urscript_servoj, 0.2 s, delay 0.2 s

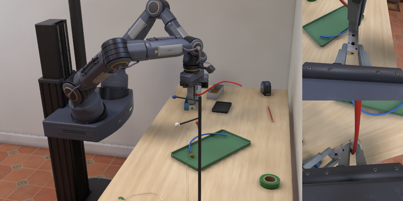R joints 17 48 56 81 -55 86 63, 522 -129 143, 0 0 -100, -31 -95 0, 13. L joints -16 44 -7 95 63 47 59, 516 -64 122, 9 -85 -52, -99 -11 0, 25. Torso joints 449. Camera 818 -1571 734, -29 88 -37, 96 29 -4
servoj([0.2993, 0.8296, 0.9752, 1.4179, -0.9556, 1.4969, 1.0978]) # right
rq_move(226) # right
servoj([-0.2833, 0.7642, -0.1243, 1.6508, 1.1028, 0.8161, 1.0343]) # left
rq_move(198) # left
set_torso([0.449])

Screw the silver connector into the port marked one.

servoj([0.2392, 0.7691, 0.8412, 1.4195, -0.8688, 1.4282, 1.8935]) # right
rq_move(255) # right
servoj([-0.2777, 0.7647, -0.1220, 1.6494, 1.1014, 0.8271, 1.0272]) # left
rq_move(255) # left
